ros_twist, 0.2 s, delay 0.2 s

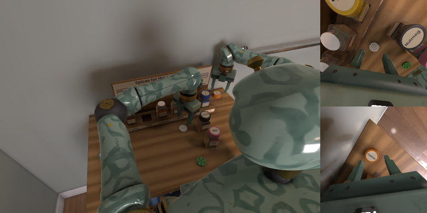R 651 -290 54, 0 0 -100, -65 -76 0, 61. L 494 -18 77, 1 1 -100, -94 -33 -1, 53. Base. Camera 60 209 609, 70 -19 -69, -28 -96 -2

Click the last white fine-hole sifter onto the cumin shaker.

right_twist: {linear: {x: 0.000, y: 0.000, z: 0.000}, angular: {x: 0.00, y: 0.00, z: 0.00}}
right_gripper: {position: 0.061}
left_twist: {linear: {x: -0.002, y: 0.002, z: -0.060}, angular: {x: 0.00, y: 0.00, z: 0.19}}
left_gripper: {position: 0.053}
cmd_vel: {linear: {x: 0.000, y: 0.000}, angular: {z: 0.00}}
